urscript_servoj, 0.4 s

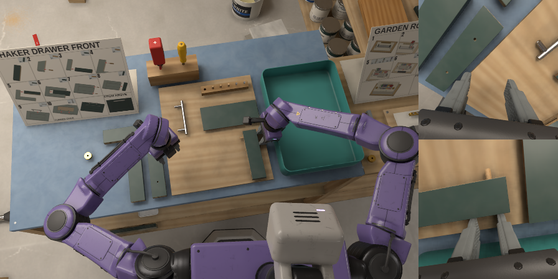R joints 99 27 60 93 84 67 -57, 507 -76 888, -1 14 -99, 99 13 1, 30. L joints 52 64 124 118 41 115 50, 438 252 954, -2 -7 -100, 65 -76 4, 55. Torso joints 795. Base. Camera 86 125 2066, 33 -1 -94, -4 -100 0
servoj([1.7272, 0.4792, 1.0465, 1.6163, 1.4743, 1.1746, -1.0006]) # right
rq_move(173) # right
servoj([0.9117, 1.1195, 2.1614, 2.0552, 0.7202, 2.0087, 0.8794]) # left
rq_move(106) # left
set_torso([0.795])
set_base([0.000, 0.000, 0.0000])

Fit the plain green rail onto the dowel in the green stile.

servoj([1.7276, 0.4787, 1.0463, 1.6164, 1.4738, 1.1748, -0.9998]) # right
servoj([0.8850, 1.5297, 2.1198, 2.1230, 0.9327, 1.7737, 0.1886]) # left
rq_move(82) # left
set_base([0.000, 0.000, -0.0003])
